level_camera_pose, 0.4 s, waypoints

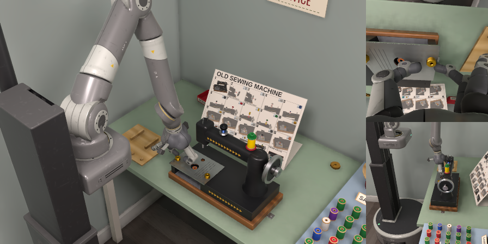R -32 1234 1337, 14 98 15, -75 0 66, 27, tips 0 -24 158, 30 123 159, 0 26 161, -30 125 157. Base. Camera 1321, -1 62 79, 100 2 0
R492809584514598515425500566027t500500500i500500500m500500500r500500500 B500500500

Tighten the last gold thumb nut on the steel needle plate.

R488808584514598515425500566024i500502498m500496499
